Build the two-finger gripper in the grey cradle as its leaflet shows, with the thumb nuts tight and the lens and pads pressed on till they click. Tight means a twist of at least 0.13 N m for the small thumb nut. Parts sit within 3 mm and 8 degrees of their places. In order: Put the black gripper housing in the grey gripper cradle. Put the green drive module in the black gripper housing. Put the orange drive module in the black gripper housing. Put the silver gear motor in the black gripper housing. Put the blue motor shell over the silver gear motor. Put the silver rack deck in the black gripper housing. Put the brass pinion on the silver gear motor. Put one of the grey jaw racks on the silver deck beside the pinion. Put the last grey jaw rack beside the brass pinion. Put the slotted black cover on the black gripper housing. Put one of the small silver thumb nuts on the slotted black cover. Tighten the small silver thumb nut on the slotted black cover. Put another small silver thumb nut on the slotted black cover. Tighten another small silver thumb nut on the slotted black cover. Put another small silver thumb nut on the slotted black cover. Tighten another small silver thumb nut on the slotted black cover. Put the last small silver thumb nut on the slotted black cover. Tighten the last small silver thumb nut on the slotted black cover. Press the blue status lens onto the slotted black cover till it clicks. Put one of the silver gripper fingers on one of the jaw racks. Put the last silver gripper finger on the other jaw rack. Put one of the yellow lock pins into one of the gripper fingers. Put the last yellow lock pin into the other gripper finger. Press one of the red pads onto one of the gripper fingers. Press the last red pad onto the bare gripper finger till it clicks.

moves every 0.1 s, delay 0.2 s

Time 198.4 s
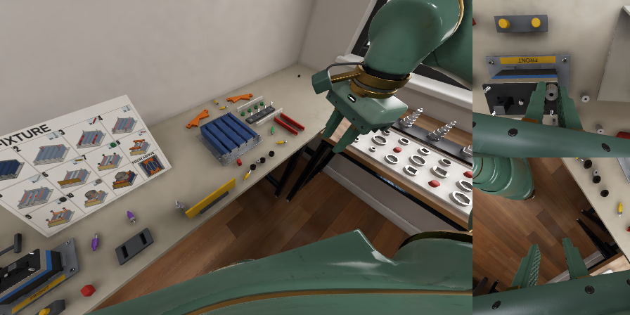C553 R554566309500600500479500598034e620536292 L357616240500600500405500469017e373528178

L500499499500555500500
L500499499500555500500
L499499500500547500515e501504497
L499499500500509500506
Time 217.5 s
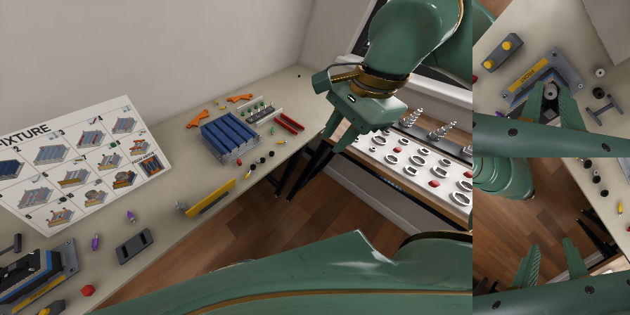C553 R554566309500600500479500598034e620537292 L357616240500600500401500515023e373529177

L500500500500452501490
L500499500500491500500
L501499500500533499500
L500499500500552499500e501505496
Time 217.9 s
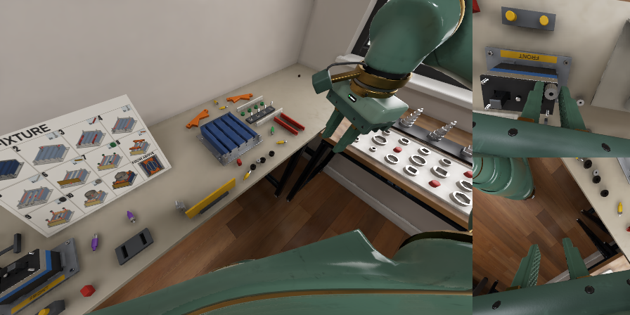C553 R554566309500600500479500598034e620536292 L357616240500600500420500440018e373527178

L500499500500555500500
L500499500501555500495
L500499499501555500500e502504496
L500499499500555500500
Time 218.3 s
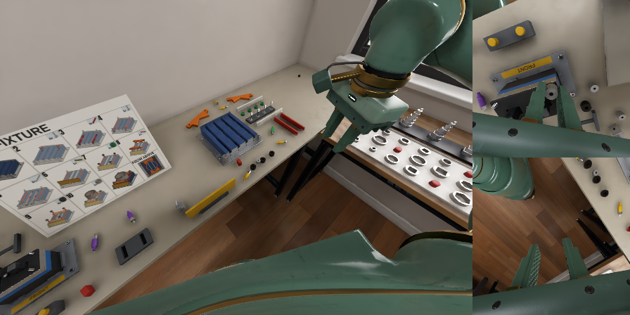C553 R554566309500600500479500598034e620536292 L357616240500600500400500500017e373529177

L500499500500548500515
L499499500500509500506e500503499
L500499500500467500500
L500500500500448500500
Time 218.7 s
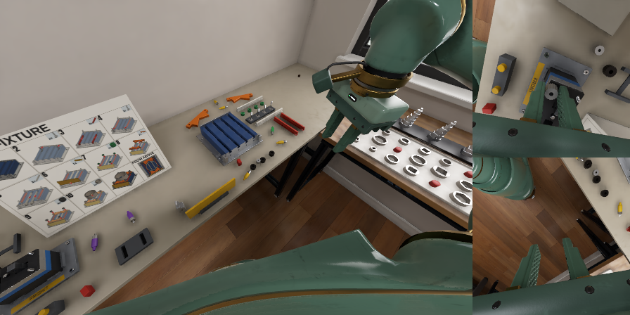C553 R554566309500600500479500598034e620536292 L357616240500600500430500572032e373530176

L500500499499445500500e499496503
L500500499499445500500
L500500500500445501500
L501500500500445501500e500497500
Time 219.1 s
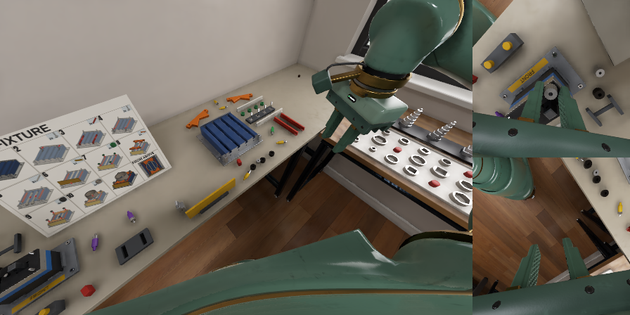C553 R554566309500600500479500598034e620537292 L357616240500600500403500525023e373529177

L501499500500453500490
L500499500500492499500
L500500500500533499500
L500500500500551500500e501505496
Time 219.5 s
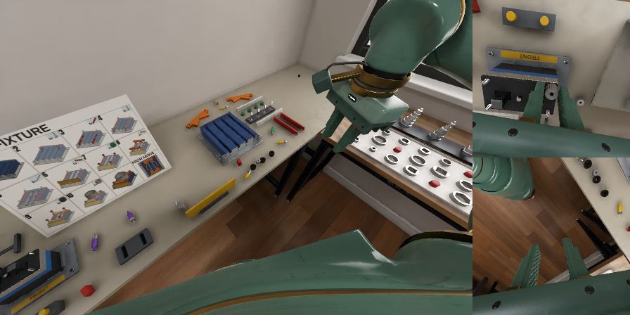C553 R554566309500600500479500598034e620536292 L357616240500600500420500440017e373527178

L500500500501555500495
L500500500501555500500
L499500500500555500500e500504499
L499500500500555500500
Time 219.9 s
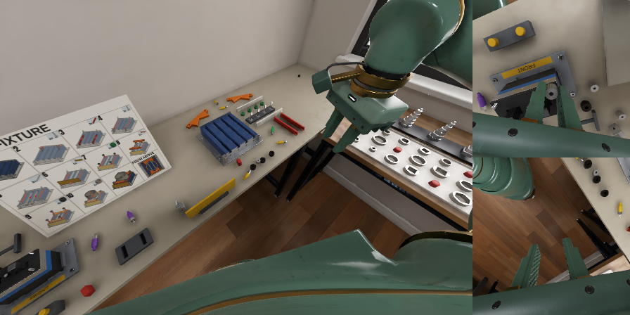C553 R554566309500600500479500598034e620536292 L357616240500600500400500500017e373529177

L499500500500547500515
L500500499500509500506e501502498
L500499500500467500500
L500499500500448500500
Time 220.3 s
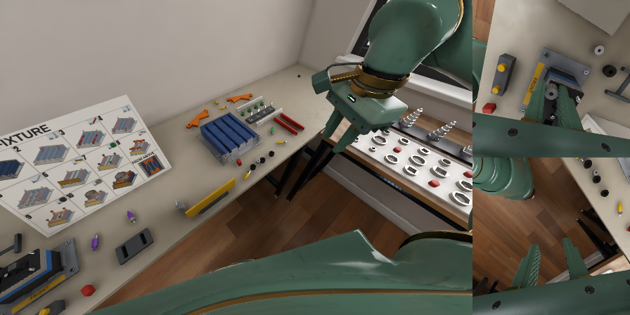C553 R554566309500600500479500598034e620537292 L357616240500600500430500571031e373530177

L500500500500445500500e500497500
L500500500500445500500
L500499500499445500500
L501500499499445500500e499497502
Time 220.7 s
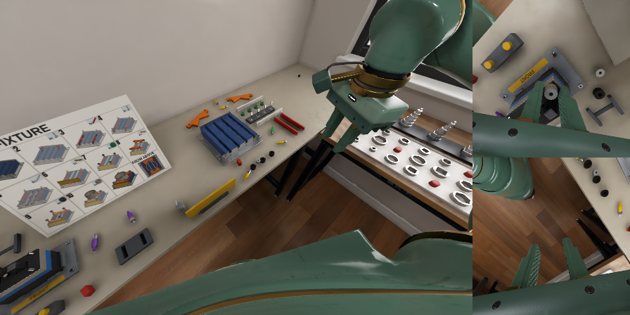C553 R554566309500600500479500598034e620536292 L357616240500600500401500515023e373529177

L501500500500449501500
L500500500500469501500
L500500500500489500500
hold
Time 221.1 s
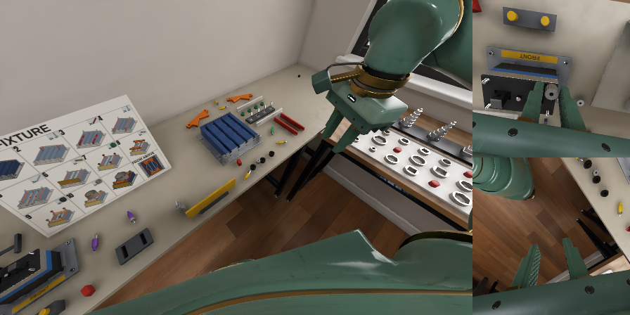C553 R554566309500600500479500598034e620537292 L357616240500600500421500438023e373528178

hold
L500499499500524500489
L500499499500547499500e501505497
L500499500500554499500
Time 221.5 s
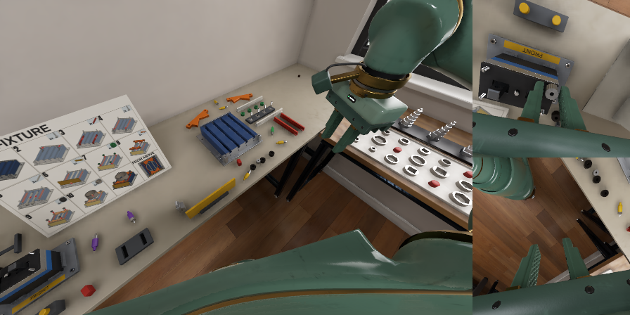C553 R554566309500600500479500598034e620537292 L357617240500600500428500431023e373527178

L500499500501555500500
L500499500501555500494e501504498
L500499500500555500500
L500499500500555500500
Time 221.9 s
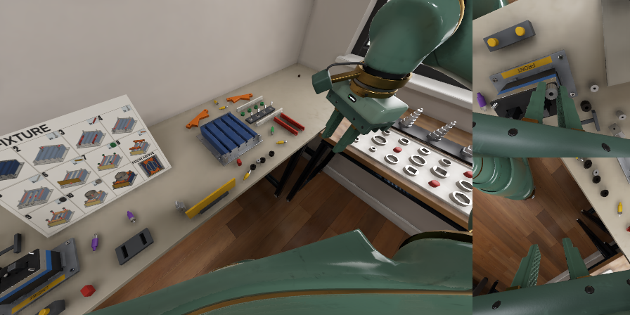C553 R554566309500600500479500598034e620536292 L357616240500600500400500500017e373528177

L500499499500547500515e501505497
L500499500500508500506
L500499500500467500500
L500500499500449500500
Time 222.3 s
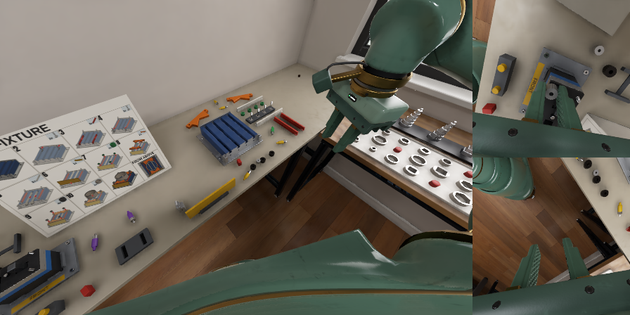C553 R554566309500600500479500598034e620536292 L357616240500600499430500571025e373530176

L500500500500445500500e500497500
L500500500500445500500
L500500500500445500500
L500500500499445500500e499497502
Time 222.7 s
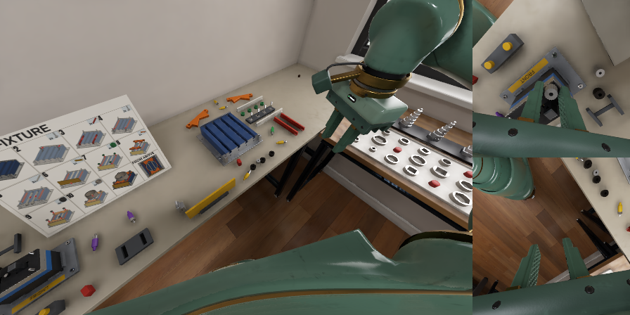C553 R554566309500600500479500598034e620536292 L357616240500600500401500515023e373529177

L500499500499453500489
L501499500500491500500
L501500499500533500500e501503497
L501500499500552500500
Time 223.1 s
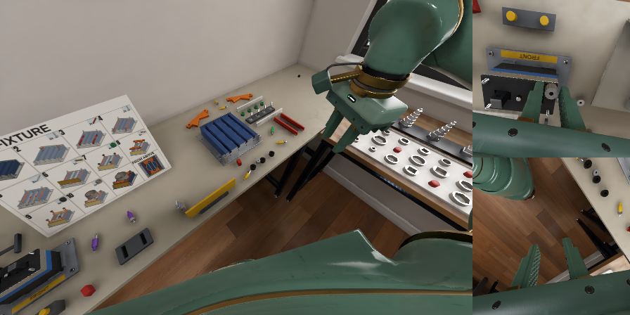C553 R554566309500600500479500598034e620537292 L357616240500600500420500440017e373528178

L500500499501555500494
L500500499501555499500e501505498
L500500499500555500500
L500500499500555500500
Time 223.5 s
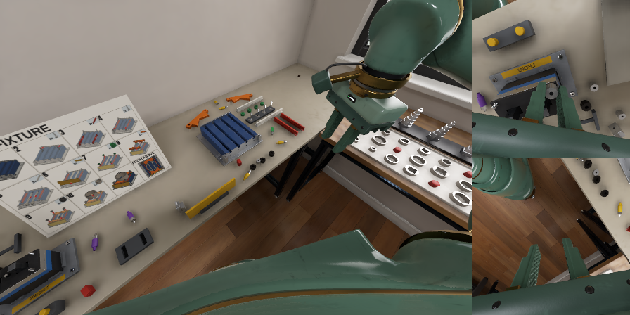C553 R554566309500600500479500598034e620536292 L357616240500600500400500500017e373528177

L500500499500547500515e501504497
L500500499500508500506
L499500500500467500500
L500499500499448500500e499497502
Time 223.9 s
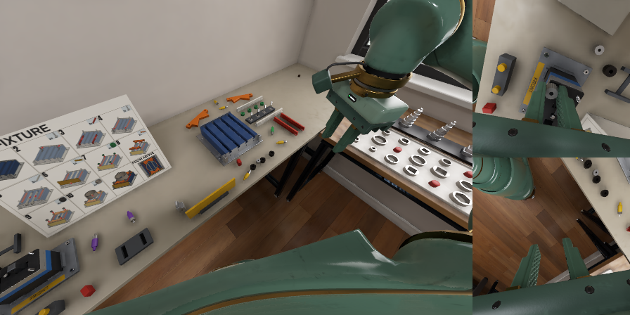C553 R554566309500600500479500598034e620536292 L357616240500600500430500571025e373530176

L500499500499445500500
L500500500500445501500
L500500500500445501500e500497500
L501499500500445500500
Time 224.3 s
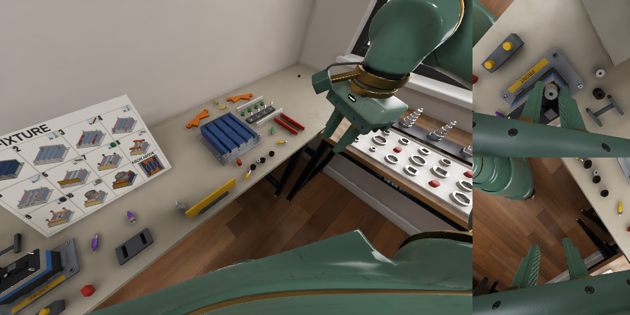C553 R554566309500600500479500598034e620536292 L357616240500600500401501515023e373529177

L500499500500453500489
L500500500500492500500
L500500500500533500500e500504500
L500500500500552499500
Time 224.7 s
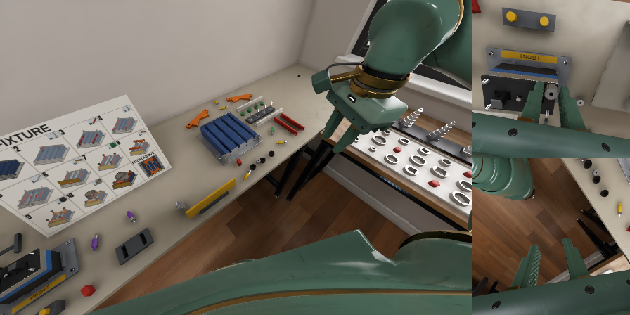C553 R554566309500600500479500598034e620537292 L357616240500600500420500440017e373527178

L500500500500555499494e501506496
L500500500501555500500
L500500500501555500500
L500500500500555500500e501504497
